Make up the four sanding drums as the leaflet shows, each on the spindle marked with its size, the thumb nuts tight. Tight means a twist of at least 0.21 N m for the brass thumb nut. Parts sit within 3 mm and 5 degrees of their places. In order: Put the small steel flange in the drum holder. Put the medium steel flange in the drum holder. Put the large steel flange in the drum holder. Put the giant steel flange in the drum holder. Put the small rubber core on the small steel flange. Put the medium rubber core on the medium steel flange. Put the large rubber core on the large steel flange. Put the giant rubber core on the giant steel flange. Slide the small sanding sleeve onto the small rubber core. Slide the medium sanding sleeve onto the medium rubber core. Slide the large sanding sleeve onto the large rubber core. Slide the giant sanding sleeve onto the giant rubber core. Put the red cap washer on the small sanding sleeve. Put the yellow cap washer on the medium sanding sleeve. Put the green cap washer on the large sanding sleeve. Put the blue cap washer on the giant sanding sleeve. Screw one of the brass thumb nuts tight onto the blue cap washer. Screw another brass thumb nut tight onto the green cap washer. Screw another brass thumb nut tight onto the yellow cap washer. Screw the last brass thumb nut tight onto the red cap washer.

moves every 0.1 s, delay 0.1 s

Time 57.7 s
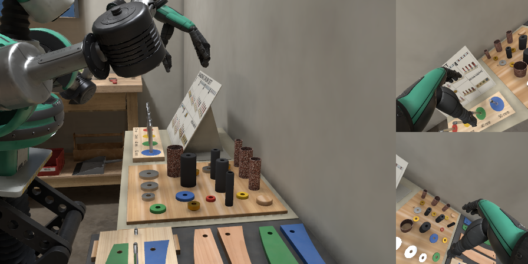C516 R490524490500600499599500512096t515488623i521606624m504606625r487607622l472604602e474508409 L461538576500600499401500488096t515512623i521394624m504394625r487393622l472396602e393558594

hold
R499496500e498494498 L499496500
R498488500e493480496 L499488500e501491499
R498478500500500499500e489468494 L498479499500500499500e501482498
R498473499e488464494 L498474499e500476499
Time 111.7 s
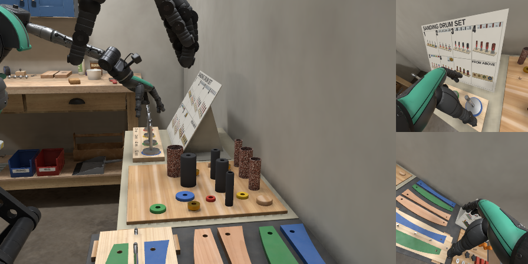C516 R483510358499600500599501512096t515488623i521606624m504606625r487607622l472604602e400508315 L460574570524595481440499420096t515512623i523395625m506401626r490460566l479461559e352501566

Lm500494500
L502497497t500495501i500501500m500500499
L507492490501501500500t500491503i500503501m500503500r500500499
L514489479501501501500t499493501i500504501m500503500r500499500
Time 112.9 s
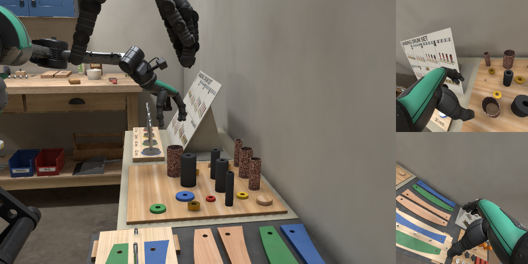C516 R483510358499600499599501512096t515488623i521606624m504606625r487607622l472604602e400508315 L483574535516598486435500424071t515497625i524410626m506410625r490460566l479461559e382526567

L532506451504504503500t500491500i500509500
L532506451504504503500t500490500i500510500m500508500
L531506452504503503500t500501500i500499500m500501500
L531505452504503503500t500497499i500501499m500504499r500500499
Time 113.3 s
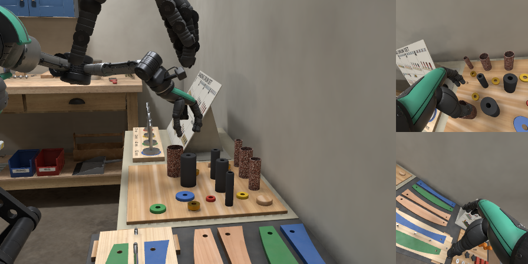C516 R483510358499600499599501512096t515488623i521606624m504606625r487607622l472604602e400509315 L496577515510599491431500428051t515485625i524421626m506418625r490460566l479461559e404537557

L531506452504503503500t500499500i500505500m500504500e544505459
L531506452504503503500t500492500i500510500m500510500e541501456
L531505452504503503500t500498500i500501500m500501500e538499453
L531506452503503502500t500492499i500502499m500503499r500500499l500500499e533498451
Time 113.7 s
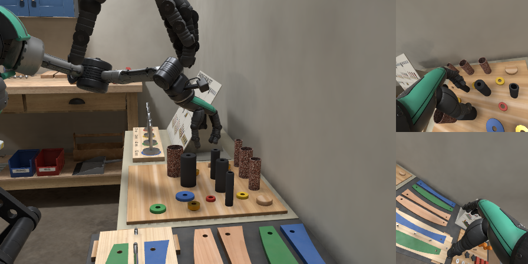C516 R483510358499600499599501512096t515488623i521606624m504606625r487607622l472604602e400508315 L508580496504600496428500431042t515482625i524426626m506425625r490460566l479461559e422540540

L531507453503503502500t500498500i500503500m500503500r500500501l500500501e528496450
L528507458t500496500r500500501e523495451
L522508467501501501500m500504500l500500501e515496460
L515508478501501500500t500496500m500501500r500500499l500500499
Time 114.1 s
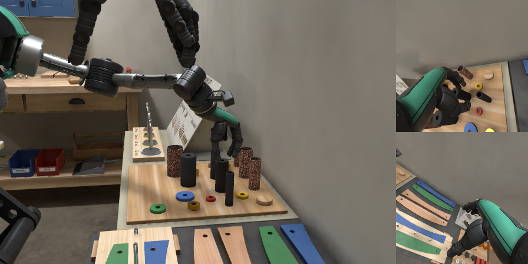C516 R483510357499600499599501512096t515488623i521606624m504606625r487607622l472604602e400509315 L520583477500600499426499433035t515478624i524428626m506428625r490460566l479461560e435538519

L507505490t499500500i500501500r500500499l500500499
Lt500501500m500501500
Lt500501500
hold
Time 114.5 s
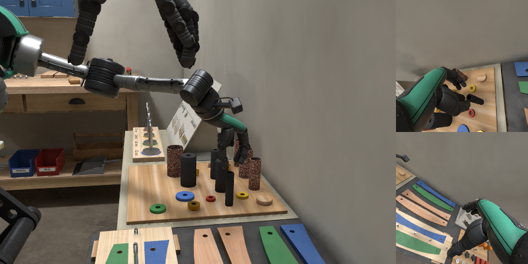C516 R483510357499600500599501512096t515488623i521606624m504606625r487607622l472604602e400509315 L522585473500600500425500434033t515477624i524429626m506429625r490460566l478461559e437538511

hold
L499506499t500498500i500502500m500501500
L498513498
L498518498t501492498i499504499m500503499r500499499
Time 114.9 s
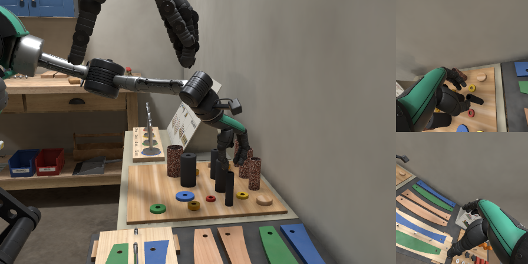C516 R483510357499600500599501512096t515488623i521606624m504606625r487607622l472604602e400509315 L522586473500600500425500434031t515476624i524430626m506430625r490460566l478461559e437538511

L499518499t500496500i500504500m501504500r500500501
L500515500t500497500i500505500r500500501
L500510500t499499501m500503501r500500501
L500505500t500497500i500505500m500504500
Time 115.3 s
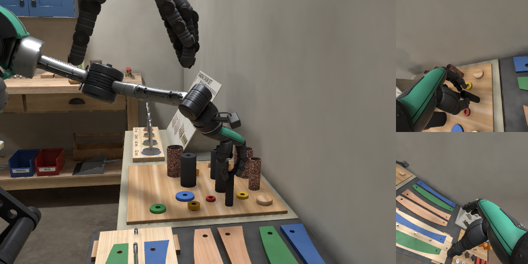C516 R483510357499600500599501512096t515488623i521606624m504606625r487607622l472604602e400509315 L522593473500600500425500434022t515472624i524435625m507434625r490460566l478461559e436541510

L500503500t500496500i500505500m500505500
Lt500496500i500505500m500505500
L500501500t500499500i500505500m500505500
Lt500498499i500501499m500501499
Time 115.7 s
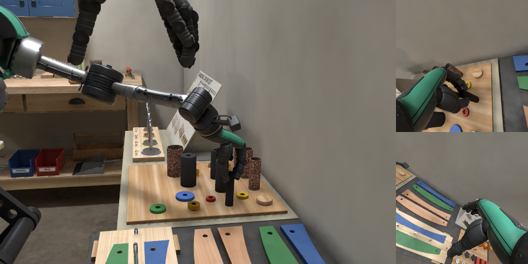C516 R483510357499600500599501512096t515488623i521606624m504606625r487607622l472604602e400509315 L522594473500600500425500433015t515469624i524440626m507438625r490460566l478461559e436542510

Lt501491497i499503498m500503498r500500498l501499499
Lt502483495i499505498m499505497r500500497l501500497
Lt502483495i499507498m499507497
Lt501485495r500500497l501500497
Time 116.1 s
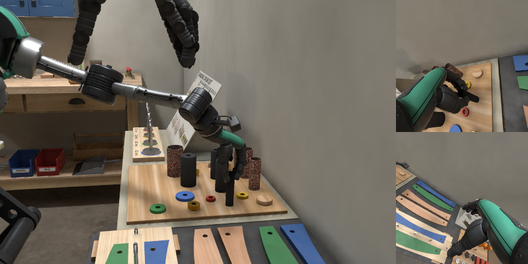C516 R483510357499600500599501512096t515488623i521606624m504606625r487607622l472604602e400509315 L522595472500600500425500433013t516468624i524441625m506439625r490460565l479461558e436542510

L499499500i498508497m500508497r500500497
L499497500l501499498
L500494500r500500497l500500498
L500490501
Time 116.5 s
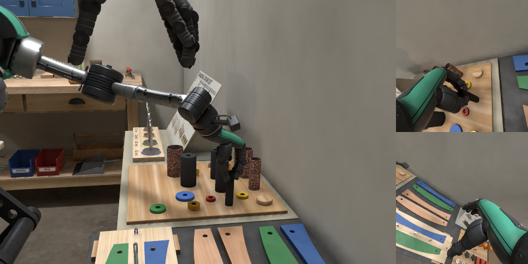C516 R483510357499600500599501512096t515488623i521606624m504606625r487607622l472604602e400509315 L522594472500600500425500433011t516466623i524442625m506439625r490460561l480460555e436542510

L500487500r500500497l500500498
L500484500
L499477500
L499469502t500486496r499499499l500499499e504486506
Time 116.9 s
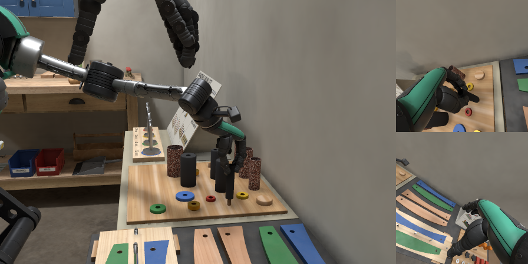C516 R483510358499600500599501512096t515488623i521606624m504606625r487607622l472604602e400509315 L522589472500600500425500433011t516467623i524442625m506439625r491460558l479460553e436540510

L496460508500499500500e503483511
L493454516500498500500e501483517
L487457528500497500500r500499499l500499499e496487527
L482466539500496501500e491491535
